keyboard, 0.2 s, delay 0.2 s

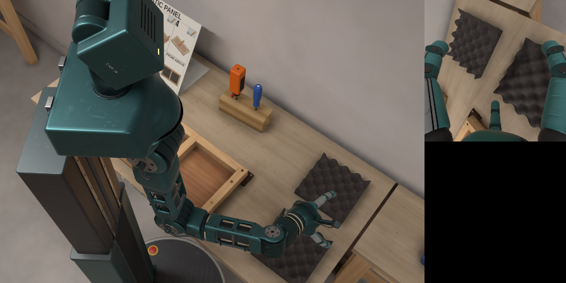R 302 1215 528, 49 79 37, -54 61 -58, 148, tips 0 -84 152, 73 42 153, -73 42 153. Base. Camera 1351, 0 84 55, 100 0 0

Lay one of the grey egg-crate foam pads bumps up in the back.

> a7 f10 s3 i2 q2
